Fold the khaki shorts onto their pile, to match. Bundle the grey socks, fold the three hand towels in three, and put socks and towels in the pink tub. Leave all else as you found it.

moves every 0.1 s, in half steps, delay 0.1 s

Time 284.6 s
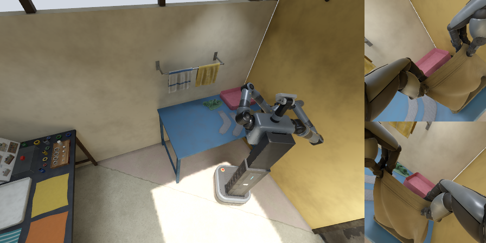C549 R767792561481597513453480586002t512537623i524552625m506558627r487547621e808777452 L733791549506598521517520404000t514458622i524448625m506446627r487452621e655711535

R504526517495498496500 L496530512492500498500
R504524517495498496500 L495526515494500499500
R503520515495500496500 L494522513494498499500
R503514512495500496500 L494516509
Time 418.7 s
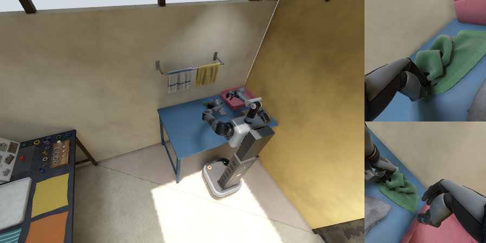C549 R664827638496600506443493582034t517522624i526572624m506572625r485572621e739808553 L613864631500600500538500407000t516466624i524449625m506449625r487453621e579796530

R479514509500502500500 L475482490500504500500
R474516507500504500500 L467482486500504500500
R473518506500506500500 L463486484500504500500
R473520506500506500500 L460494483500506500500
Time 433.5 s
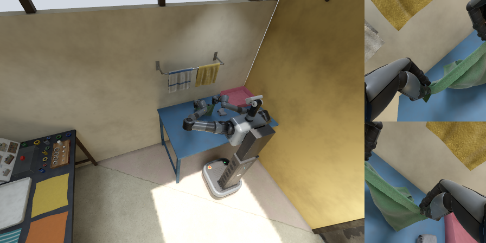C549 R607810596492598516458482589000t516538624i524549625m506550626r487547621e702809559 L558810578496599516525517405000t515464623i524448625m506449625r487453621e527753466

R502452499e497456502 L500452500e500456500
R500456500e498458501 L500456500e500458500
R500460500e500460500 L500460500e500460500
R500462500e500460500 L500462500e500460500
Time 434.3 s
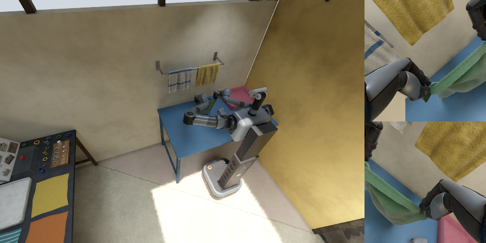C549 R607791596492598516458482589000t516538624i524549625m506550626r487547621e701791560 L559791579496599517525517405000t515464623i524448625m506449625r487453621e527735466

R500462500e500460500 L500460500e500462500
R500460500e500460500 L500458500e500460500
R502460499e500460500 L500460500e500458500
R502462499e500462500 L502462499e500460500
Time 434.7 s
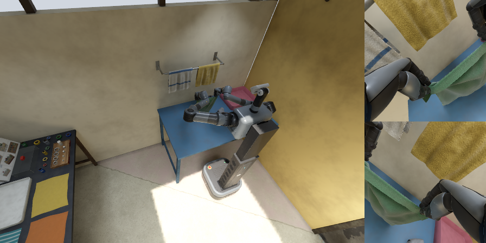C549 R607782596492598516458482589000t516538624i524549625m506550626r487547621e701782560 L558782579496599516525517405000t515464623i524448625m506449625r487453621e527726466

R503464501e500462500 L502464499e500464500
R501460502e498460501 L499460498e500462500
R500460500e498460501 L499460498e500462500
R500460500e497462499 L500460500e500462500
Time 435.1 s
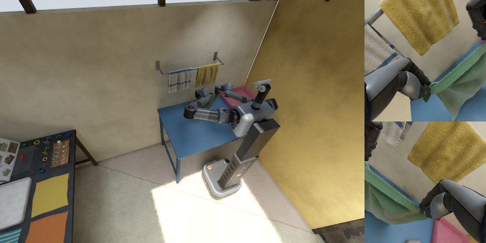C549 R607773596492598516458482589000t516538624i524549625m506550626r487547621e701773560 L559774578496599516525517405000t515464623i524448625m506449625r487453621e527717466

R502464499e499462498 L500464500e500462500
R502462499e500460500 L500460500e500460500
R500462500e500460500 L500462500e500462500
R500460500e500460500 L500460500e500460500
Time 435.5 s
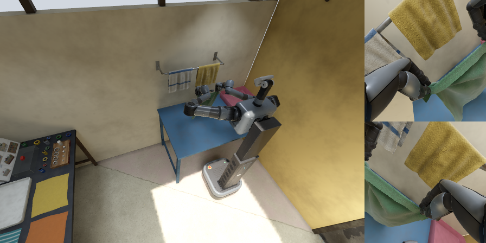C549 R607765596492598516458483589000t516538624i524549625m506550626r487547621e701765560 L558765578496599516525517405000t515464623i524448625m506449625r487453621e527709466

R500460500e500460500 L500460500e500460500
R502458499e500460500 L500458500e500460500
R502460499e500460500 L501460497e500460500
R500466500e502460499 L501466497e500462500
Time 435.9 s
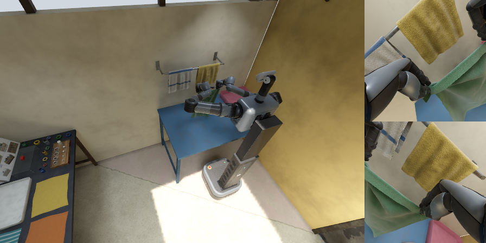C549 R607756596492598516458482589000t515538624i524549625m506550626r487547621e701756560 L558756579496599516525517405000t515464623i524448625m506449625r487453621e527700466

R501474502e503464498 L500474500e499466503
R503482501e503476498 L500482500e499476503
L500490500
R500496500
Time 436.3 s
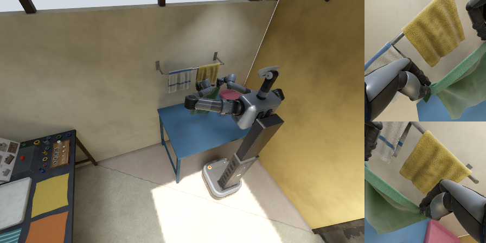C549 R607750596492598516458482589000t516538624i524549625m506550626r487547621e702749559 L559750578495599516525517405000t515464623i524448625m506449625r487453621e527693466

hold
hold
hold
hold
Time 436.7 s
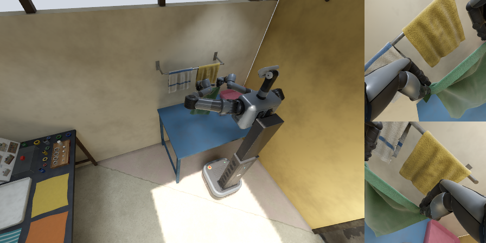C549 R607750596492598516458482589000t515538624i524549625m506550626r487547621e702749559 L558750578496599516525517405000t515464623i524448625m506449625r487453621e527693466

hold
hold
hold
hold
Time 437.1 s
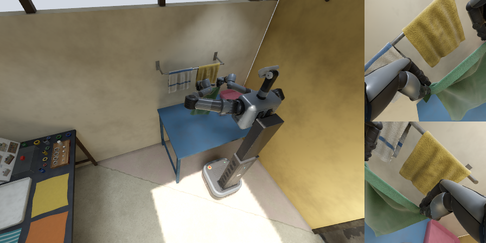C549 R607750596492598516458482589000t515538624i524549625m506550626r487547621e702749559 L559750578496599516525517405000t515464623i524448625m506449625r487453621e527693466

hold
hold
hold
hold
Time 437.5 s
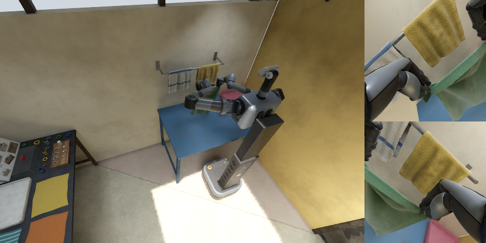C549 R607750596492598516458482589000t516538624i524549625m506550626r487547621e702749559 L558750578496599516525517405000t515464623i524448625m506449625r487453621e527693466

hold
hold
hold
hold
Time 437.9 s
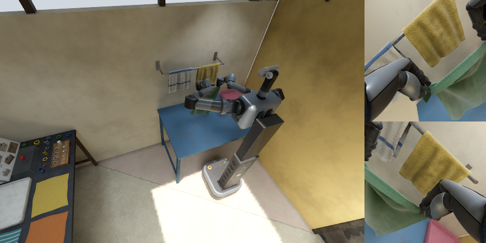C549 R607750596492598516458482589000t515538624i524549625m506550626r487547621e702749559 L559750578496599516525517405000t515464623i524448625m506449625r487453621e527693466

hold
hold
hold
hold
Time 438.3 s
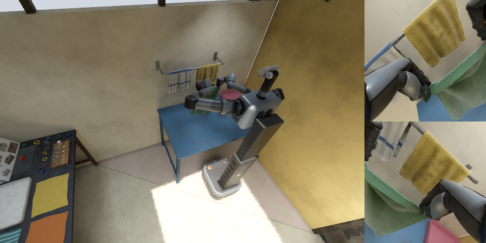C549 R607750596492598516458482589000t515538624i524549625m506550626r487547621e702749559 L559750578496599516525517405000t515464623i524448625m506449625r487453621e527693466

hold
hold
hold
hold
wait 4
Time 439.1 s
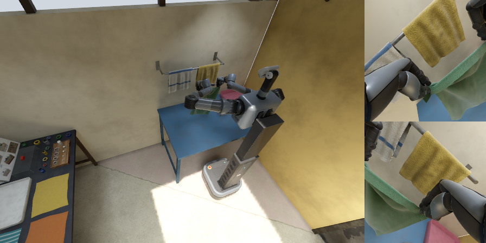C549 R607750596492598516458482589000t515538624i524549625m506550626r487547621e702749559 L559750578496599516525517405000t515464623i524448625m506449625r487453621e527693466

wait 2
R501500502 L499500503
R501500504 L501500504 B498500501
R500500507 L500500507 B496500502
R501498509 L498498508 B495500503
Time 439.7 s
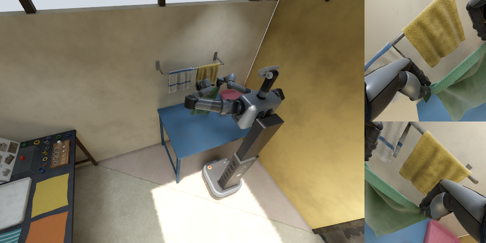C549 R607750596492598516458482589000t515538624i524549625m506550626r487547621e702749559 L559750579496599516525517405000t515464623i524448625m506449625r487453621e527693466

R499498510500502500500 L498496511 B494500504
R498498516 L498498516 B492500504
R498500518 L496500519 B491500505
R501500521 L498500523500502500500 B490500506
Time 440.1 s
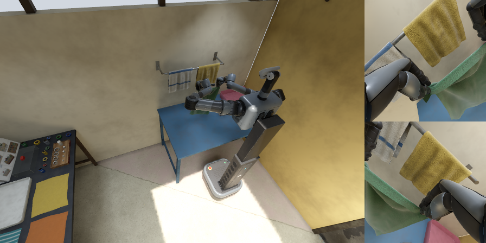C549 R606750596492598516458483589000t515538624i524549625m506550626r487547621e701748558 L558750578495599516526517405000t515464623i524448625m506449625r487453621e528694465

R502500525500502500500 L499498527 B489500507
R503498527 L500498529500502500500 B488500506
R501498528502502499500 L502498532 B487500507
R502498529502504499500 L501500535501504502500 B486500507
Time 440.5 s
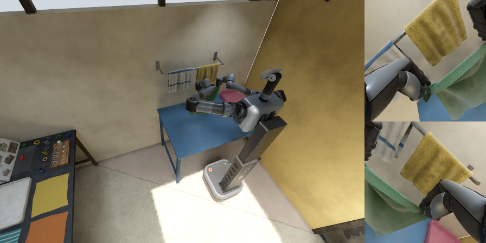C549 R605750596492599515457483589000t515538624i524549625m506550626r487547621e701747555 L557750578496599516527517405000t515464623i524448625m506449625r487453621e530696463

R504498531 L500500536 B485500508
R503500534501502502500 L498498537502502499500 B484500508
R503500534501502502500 L499498539502502499500 B484500509
R503498534500504500500 L502498539500504500500 B484500509
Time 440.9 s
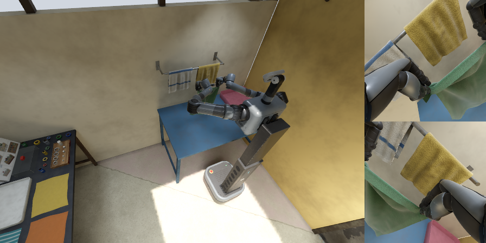C549 R605750596493598516457482588000t515538624i524549625m506550626r487547621e701745551 L557750578495599516527517405000t515464623i524448625m506449625r487453621e533699461

R504498536 L502498539500504500500 B484500508
R503500538500504500500 L501498542501504502500e508500538 B483500508
R505500537 L501500542 B483500509
R504498536501502502500 L501498542501502502500 B484500509
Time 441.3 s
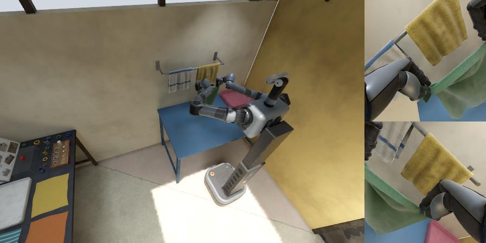C549 R604750596493599516457483589000t515538624i524549625m506550626r487547621e700743546 L556750577495599516527517405000t515464623i524448625m506449625r487453621e537701460

R506498534501504502500 L502500539500504500500 B484500508
R506498534500504500500 L502498539502504499500 B485500508
R505500533 L502500537502504499500 B486500508
R504500531500502500500 L501498535 B486500507
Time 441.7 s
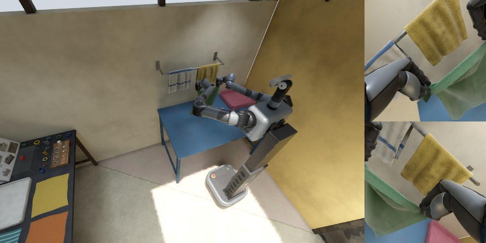C549 R604750595492598516457483589000t515538624i524549625m506550626r487547621e700741542 L556750577496599516527517405000t515464623i524448625m506449625r487453621e542702458

R505500530500504500500 L501498535501502502500 B487500506
R507498526e503488508 L505498533501502502500 B488500506
R506498524501502502500 L504500528500502500500 B489500506
R505500523 L502500525500502500500 B490500505
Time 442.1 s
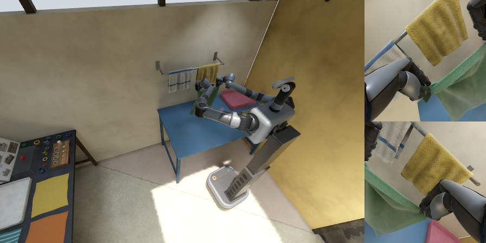C549 R604750595493599515457483589000t515538624i524549625m506550626r487547621e700739539 L556750577495598517527517405000t515464623i524448625m506449625r487453621e547703457

R506500520500502500500 L504500524500504500500 B492500504
R505500518502504499500 L503500519 B493500504
R504500514 L502500518 B494500503
R505500511 L502500513 B496500502
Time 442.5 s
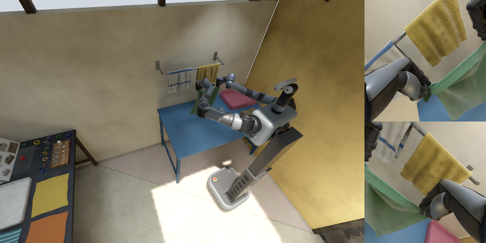C549 R605750596492598516457482589000t515538624i524549625m506550626r487547621e700737537 L557750578496599516526517405000t515464623i524448625m506449625r487453621e551704457

R507500507 L505498508500502500500 B498500501
R506500506500502500500 L504498507
R505500504 L503500505
R504500502 L502500503
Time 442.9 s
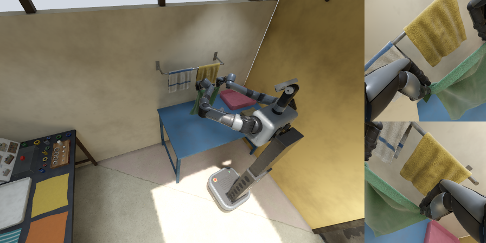C549 R606750596493598516458482589000t515538624i524549625m506550626r487547621e700737536 L557750578496599516526517405000t515464623i524448625m506449625r487453621e553704457

hold
hold
hold
hold
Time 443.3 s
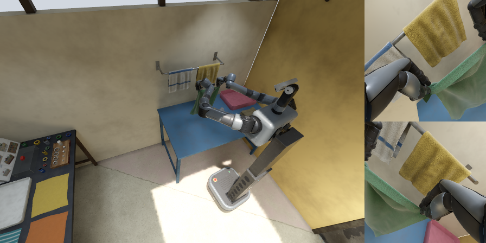C549 R606750596493598516458482589000t515538624i524549625m506550626r487547621e701737536 L558750579496599516526517405000t515464623i524448625m506449625r487453621e553704458

L500498500
R500498500e498506501 Le500504500
Re496512505 Le500510500
Re496514505 Le499514498
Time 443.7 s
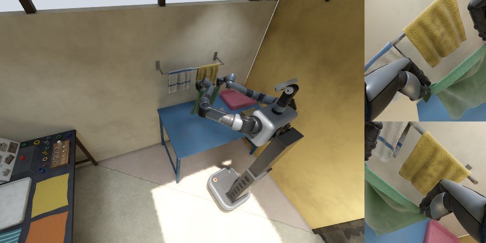C549 R606750596493598516458482589000t515538624i524549625m506550626r487547621e700738536 L558750579496599516526517405000t515464623i524448625m506449625r487453621e553704458

Re496516505 Le499514498
Re494518506 Le500516500
Re494520509 Le500520500
Re493520507 Le500520500
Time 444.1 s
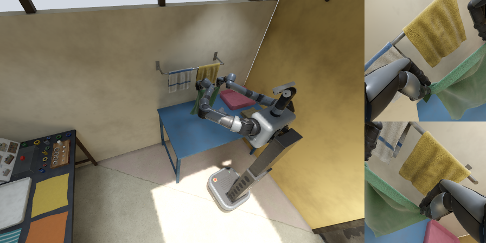C549 R606750596493598516458482589000t515538624i524549625m506550626r487547621e699741537 L558750579496599516526517405000t515464623i524448625m506449625r487453621e553708458

Re493520507 Le500520500
Re493520507 Le500520500
R502498499e491522508 Le501522502
Re490522507 Le501524502
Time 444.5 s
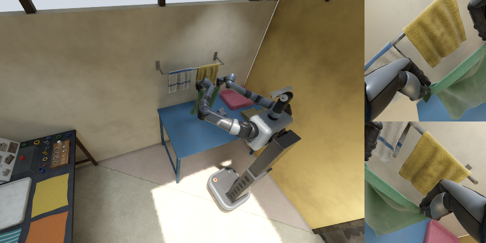C549 R606750596493598516458482589000t515538624i524549625m506550626r487547621e698746539 L558750579496599516526517405000t515464623i524448625m506449625r487453621e553712458

Re490520507 Le501524502
Re492518505 Le501522502
R502500499e493516504 Le501520502
Re493514504 L501500497e501516502
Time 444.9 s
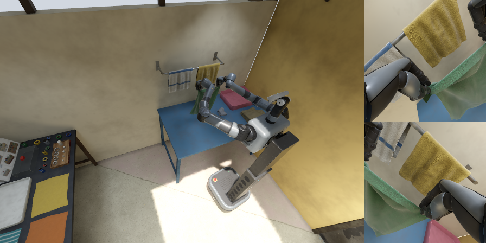C549 R606750596493598516458482589000t515538624i524549625m506550626r487547621e696751540 L558750579496599516526517405000t515464623i524448625m506449625r487453621e553718458

Re495512503 Le503512501
R500500500
R500500500e498504501 L500500500e501506502
hold
